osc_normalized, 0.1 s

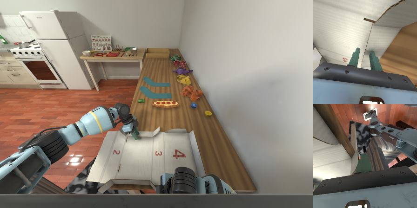R 183 -10 46, -6 37 -93, -100 1 7, 0. L 486 125 44, -19 -31 -93, 98 -6 -18, 29. Base. Head 0 41. Camera 113 0 638, 75 0 -66, 0 -100 0

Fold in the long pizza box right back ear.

[0.041, -0.016, -0.058, 0.000, -0.078, -0.014, 1.00, 0.000, 0.000, 0.000, 0.000, 0.000, 0.000, 0.46, 0.000, 0.000, 0.000, 0.000, 0.000]
